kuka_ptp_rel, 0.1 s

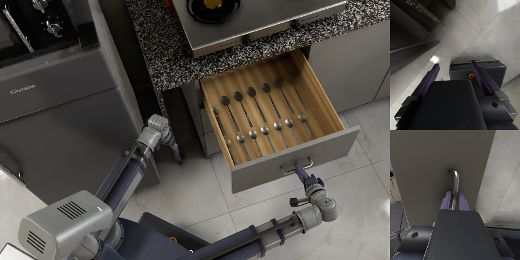R joints 40 51 51 60 -85 2, 583 -348 112, 62 61 -50, -35 -36 -86, 19. L joints 0 11 18 0 -90 0, 479 169 -5, 0 0 -100, 0 -100 0, 80. Torso joints 334. Camera -93 -434 1635, 38 29 -88, 46 -88 -9

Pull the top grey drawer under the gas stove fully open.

R: PTP_REL {A1 0.34, A2 -0.2, A3 -0.2, A4 0.43, A5 -0.28, A6 -0.22}
R: GRIP(27.7)
L: PTP_REL {A1 0.05, A2 0.0, A3 0.0, A4 0.00, A5 0.01, A6 -0.02}
